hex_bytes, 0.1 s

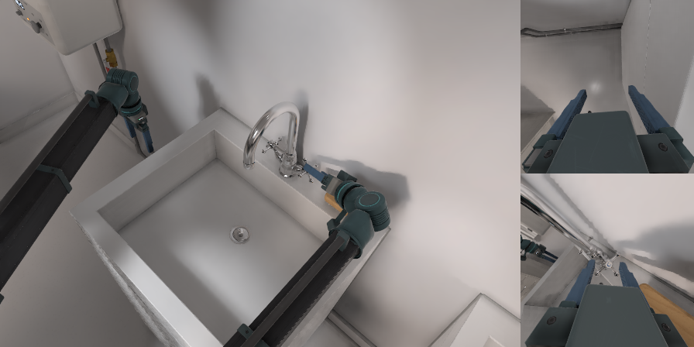R 164 827 640, -37 47 80, 80 59 2, 46. L -355 953 852, 0 100 0, 73 0 -69, 80. Camera 1048, 2 79 61, 100 -2 0

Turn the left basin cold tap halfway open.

7E880585879A7EA7F06D8801801800800800800000
